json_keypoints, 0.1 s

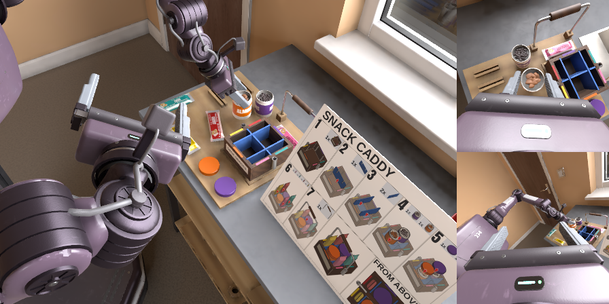R 477 -49 507, -31 94 -17, 88 21 -43, 110. L 533 387 118, 54 20 -82, 35 -94 0, 50. Base. Camera 689 -401 894, -15 60 -79, 97 24 0
{"right": {"points": [514.3, -161.3, 526.9, 420.4, -62.6, 534.7, 534.5, -35.2, 478.8]}, "left": {"points": [468.2, 363.9, 215.8, 545.3, 354.3, 117.8, 520.9, 420.4, 117.5]}, "base": [0.0, 0.0, 0.000]}

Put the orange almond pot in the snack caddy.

{"right": {"points": [514.2, -161.6, 526.8, 420.3, -62.8, 534.5, 534.5, -35.5, 478.8]}, "left": {"points": [477.9, 337.4, 254.8, 553.0, 331.8, 156.6, 532.9, 389.1, 156.8]}}
